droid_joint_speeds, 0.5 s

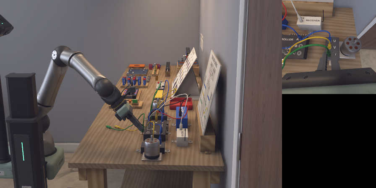R joints 91 21 -43 96 56 47 -77, -238 -550 103, 0 -65 -76, -99 -10 8, 10. Torso joints 329. Base. Camera -1801 -705 670, 96 9 -26, 9 -100 -2

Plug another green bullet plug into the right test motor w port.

[0.10, 0.06, 0.11, 0.10, 0.36, -0.12, -0.14, 1.00, 0.000, 0.000, 0.000, 0.000]
